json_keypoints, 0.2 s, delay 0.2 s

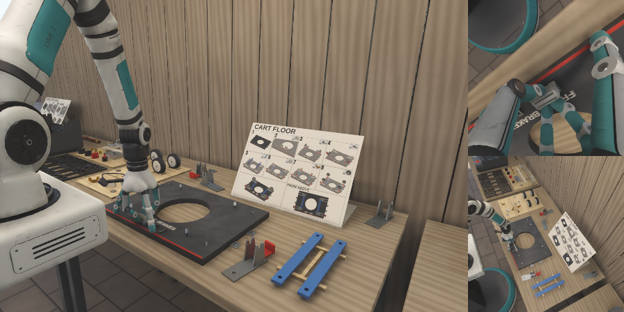R 409 159 39, -1 -2 -100, 100 -2 -1, 11, tips 0 -14 145, 91 -30 145, 7 11 145, -6 12 145, -91 -30 145. Base. Camera -67 -550 464, 77 58 -28, 61 -80 1
{"arm": {"points": [410.3, 160.9, 159.5, 393.3, 159.3, 39.7, 424.4, 158.6, 39.3], "thumb": [0.0, -14.1, 145.0], "index": [91.3, -29.8, 144.6], "middle": [6.8, 11.4, 144.6], "ring": [-6.5, 11.6, 145.0], "little": [-91.2, -29.8, 144.6]}, "base": [0.0, 0.0, 0.000]}

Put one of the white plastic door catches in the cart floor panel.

{"arm": {"points": [410.6, 162.2, 170.0, 393.2, 160.0, 50.1, 426.8, 159.3, 49.9], "thumb": [0.0, -15.1, 145.0], "index": [91.2, -29.9, 144.7], "middle": [6.8, 12.4, 144.6], "ring": [-6.5, 12.6, 145.0], "little": [-91.1, -29.9, 144.7]}, "base": [-0.1, -0.1, 0.000]}
